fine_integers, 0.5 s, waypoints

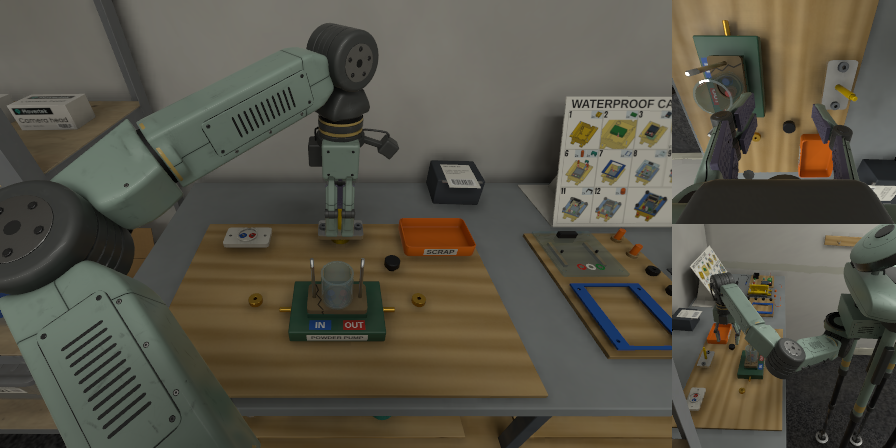R 683 -6 1024, 1 0 -100, 100 0 1, 66. Base. Head 0 39. Camera 242 0 1358, 78 0 -63, 0 -100 0
68347,-633,102357,22195,22131,210,6638,0,0,0,-8,6806

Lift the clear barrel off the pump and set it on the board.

58713,-189,103633,22263,22174,63,6638,-6,7,1,-11,6805
